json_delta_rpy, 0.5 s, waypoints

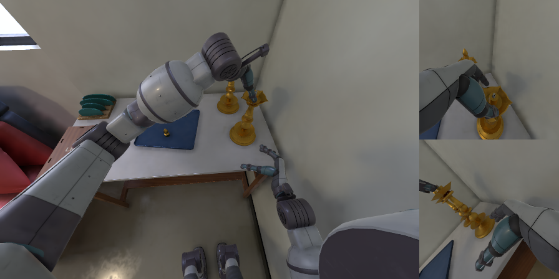R 438 -248 90, 74 57 -35, 58 -81 -8, 119, tips 21 -14 152, 30 130 154, 6 130 155. L 634 -245 298, -9 -53 -84, -98 18 0, 46, tips 21 -14 155, 22 -105 156, 8 -55 109. Camera 177 -10 650, 56 -8 -82, -13 -99 0

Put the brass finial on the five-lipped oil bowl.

{"right": {"position": {"x": 0.1, "y": 0.1, "z": -0.2}, "thumb": {"thumb_x": -0.1, "thumb_y": 0.1, "thumb_z": 0.0}, "index": {"index_x": 0.0, "index_y": -0.1, "index_z": 0.0}, "middle": {"middle_x": -0.1, "middle_y": 0.0, "middle_z": 0.0}}, "left": {"position": {"x": -0.5, "y": 0.7, "z": -0.3}, "grip": 1.00, "thumb": {"thumb_x": 0.0, "thumb_y": 28.0, "thumb_z": -2.9}, "index": {"index_x": 11.5, "index_y": -24.5, "index_z": -2.5}, "middle": {"middle_x": 1.3, "middle_y": -75.5, "middle_z": 45.7}}}
